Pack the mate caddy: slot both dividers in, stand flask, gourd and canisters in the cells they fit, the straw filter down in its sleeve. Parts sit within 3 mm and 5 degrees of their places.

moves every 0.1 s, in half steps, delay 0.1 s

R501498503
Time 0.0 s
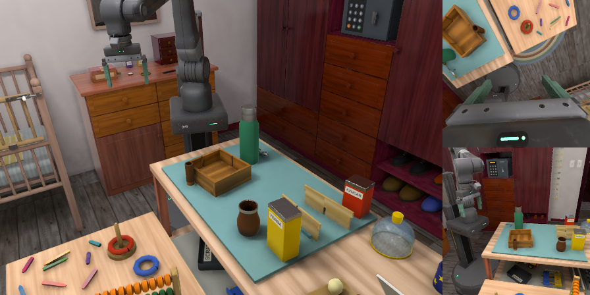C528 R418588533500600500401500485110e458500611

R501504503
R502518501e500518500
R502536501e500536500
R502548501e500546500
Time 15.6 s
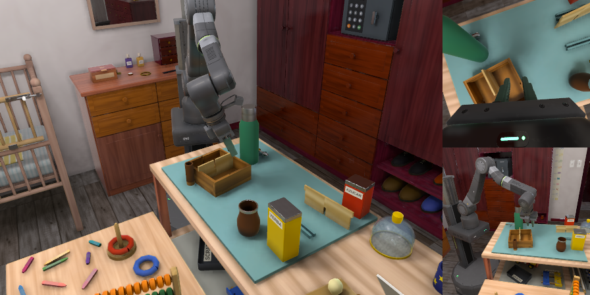C528 R509635492534594505519499402026e483535570

R588504449494556506500
R590506451492556504500
R591510452492556499500
R591510452491556495500
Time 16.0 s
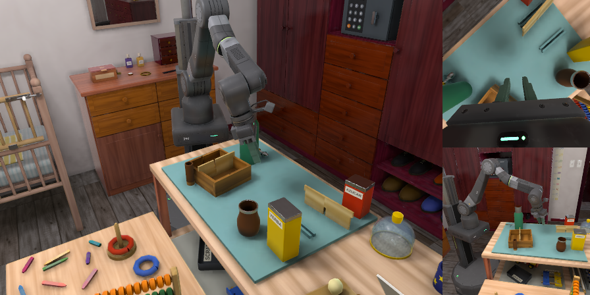C528 R528637481530595487478494403026e493538569

R591514452493556489500
R591516452493554485500
R591520454492552482500
R588520457493548483500
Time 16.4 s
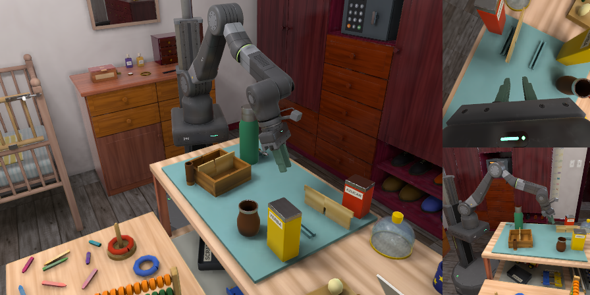C528 R548640470530591470441493420026e504546567

R577522464495542483500
R564522470495534483500
R544522477496524486500
R529518485499516491500
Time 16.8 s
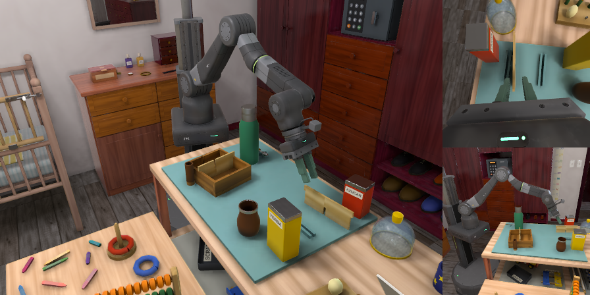C528 R562645463531586460422499437026e513554564

R515514493499510496500
R505508498
hold
R497498501
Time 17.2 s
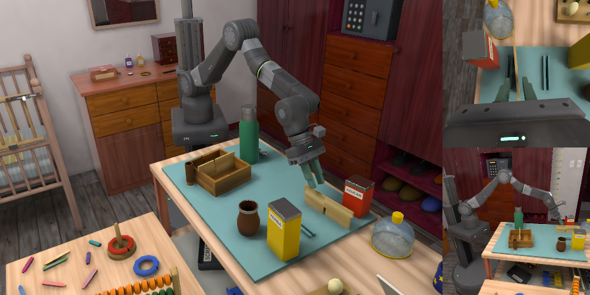C528 R565648461530586459419500441026e514556563

hold
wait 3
R496498501
hold
hold
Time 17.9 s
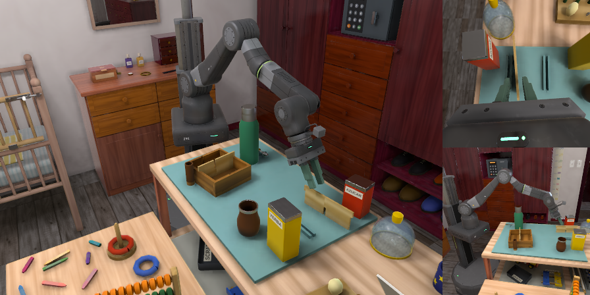C528 R564648461530586459419500441026e514556563

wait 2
R500502500
R501512498
R502524494
R506534489
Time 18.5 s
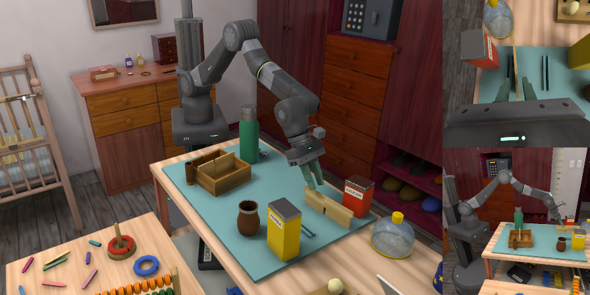C528 R565650461530586459419500441026e515558561

R507540487
R505538491
R505528493
R501516496
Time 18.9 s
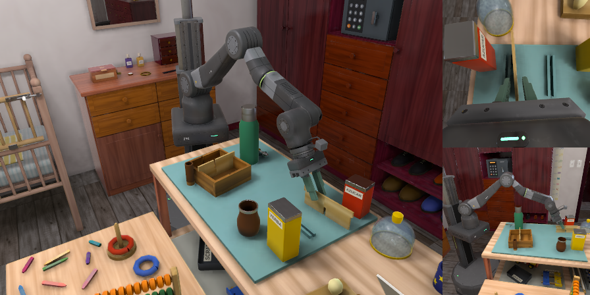C528 R566658458530586459419500441026e517564558

R501506498
hold
hold
hold
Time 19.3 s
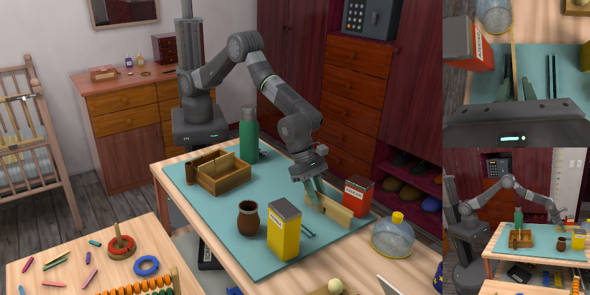C528 R567660458530586459419500441026e518565558

R497498501500500500474
hold
hold
hold
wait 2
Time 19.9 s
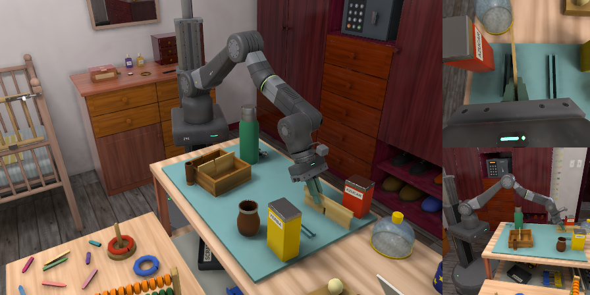C528 R567660458530586459419500441005e518565558

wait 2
R499494502
R499488502
R497470503
R494454504
R483438513
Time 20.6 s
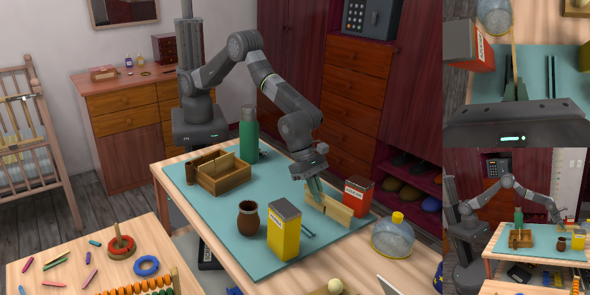C528 R567656458530586459419500441005e517562559

R467430522
R445432536501498498500
R428444547
R417456553501496498500
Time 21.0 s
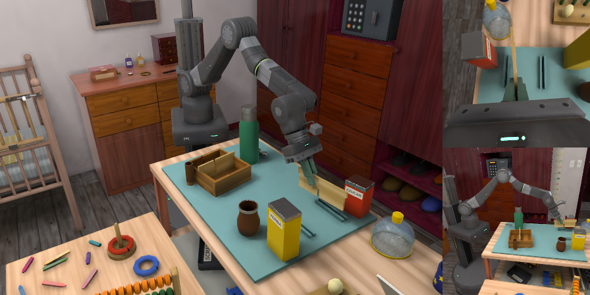C528 R558642464531586459420501440005e508548566

R414466556
R412474556501496498500
R412478558
R410482557
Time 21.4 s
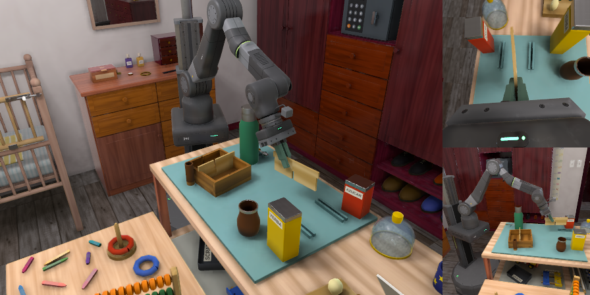C528 R540636475534585460422502438005e497535576

R411484560502498501500
R412488558500498500500
R410492557
R409494559
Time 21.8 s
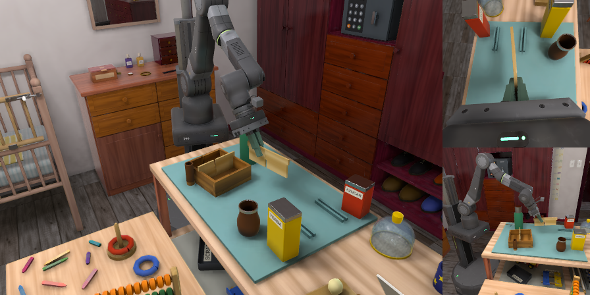C528 R521633488534585460422502437005e486526586

R409496559
R409500559499500502500
R410504557
R414508556501500503500
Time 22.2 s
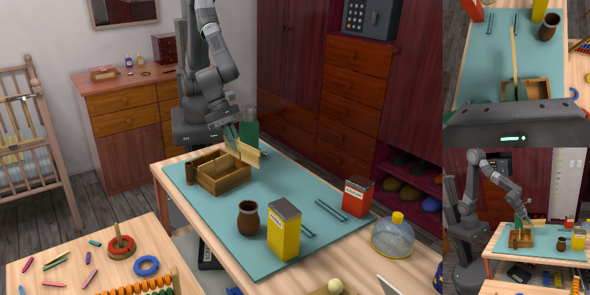C528 R502633500534585459422501437005e476520595

R422510553501500504500
R437512541
R456514529
R475514517
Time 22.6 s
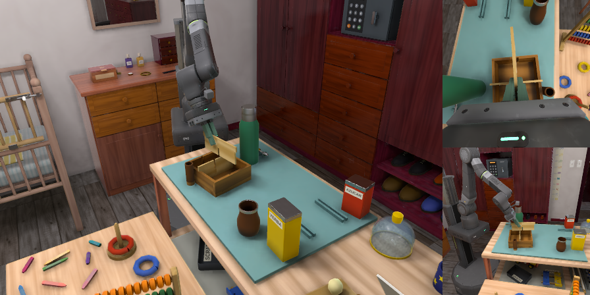C528 R487635510533585459422500437005e471518599

R489510507
hold
hold
R501498503
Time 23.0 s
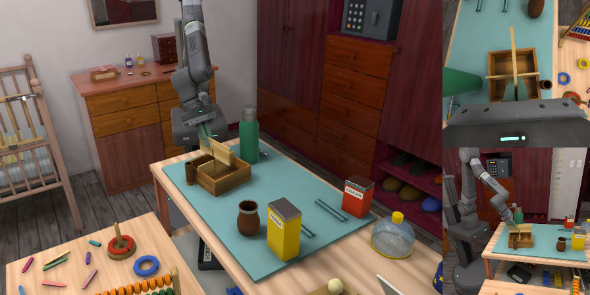C528 R485637512532586460422500437005e471518598

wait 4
R502500501
hold
hold
hold
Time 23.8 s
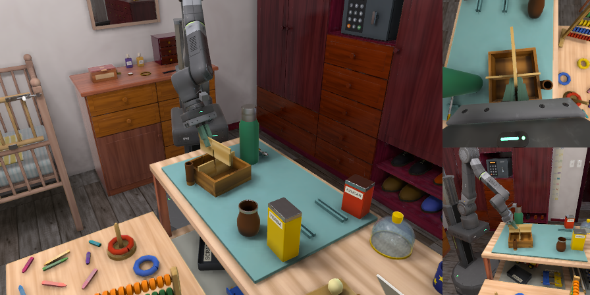C528 R485638512532586460422500437005e471518598

R499500502
R499506502
R499518502502500501500
R499528502
R501532503
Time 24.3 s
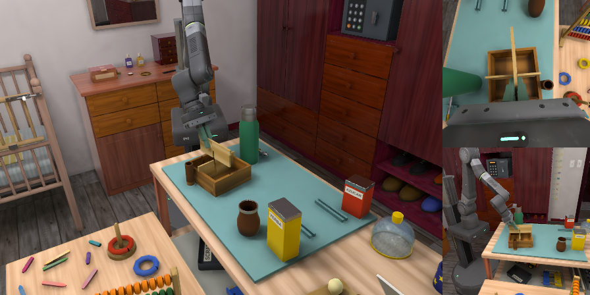C528 R485640512532586460422500437005e471519595

R499532502
R499528502
R499526502
R499518502
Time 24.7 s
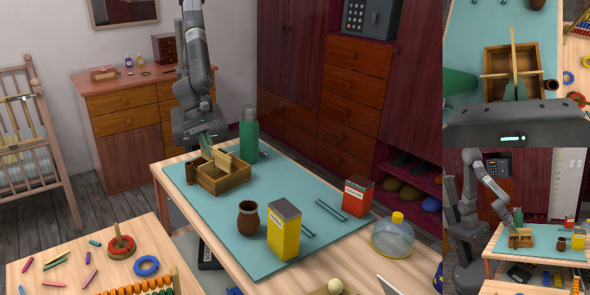C528 R485647512532586460422500437005e472522590

R499510502
hold
hold
hold
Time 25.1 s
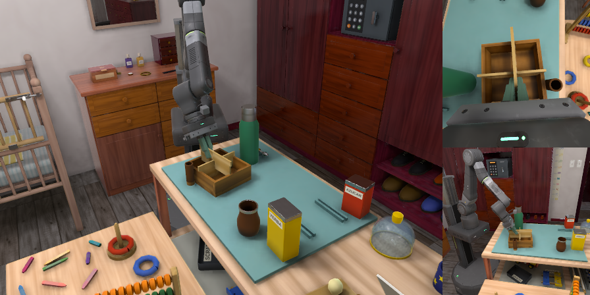C528 R485649512532586460422500437005e472522589

R499502502
R499506502
R499518502
R499526502
R499532502
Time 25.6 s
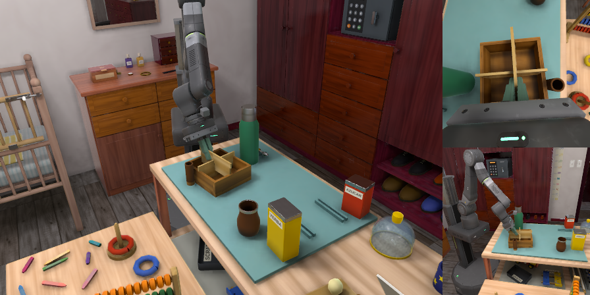C528 R485652512532586460422500437005e472523587

R499530502
R500520500
R500510500
hold
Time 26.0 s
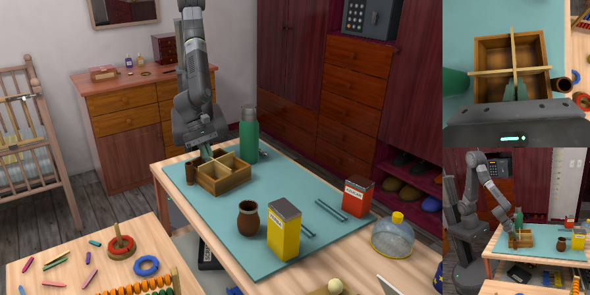C528 R485656512532586460422500437005e472525583

hold
R499504502500500500540
R499504502500500500540
R499504502499500502540
R500500500497500501540
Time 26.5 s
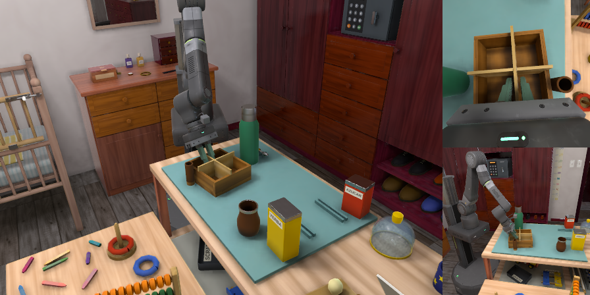C528 R485657512532586460422500437039e472526582

R501496503500500500539
hold
hold
hold
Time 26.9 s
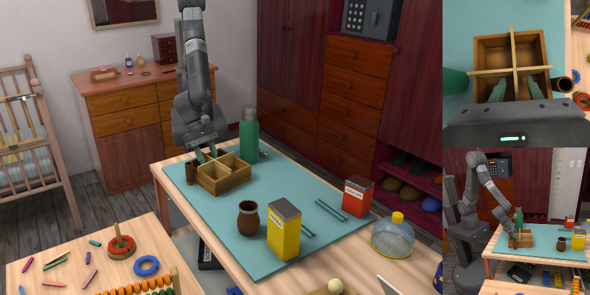C528 R485657512532586461422500437064e472526582

hold
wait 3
R499496502
R499490504
R495476509
